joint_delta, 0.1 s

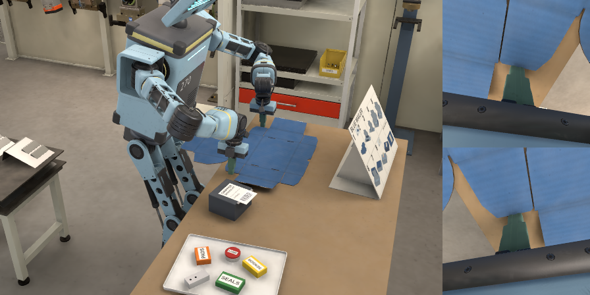R joints 97 43 -112 119 -109 77 -9, 362 -209 13, -1 -14 -99, 100 0 -1, 0. L joints 72 45 -82 120 60 -95 -15, 358 208 13, 0 13 -99, -100 -2 -1, 0. Torso joints 488. Base. Camera 961 -1820 1148, -32 80 -51, 93 37 0

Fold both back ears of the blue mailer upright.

R501505508508505484495501 L500499507506508512502500 B500500500
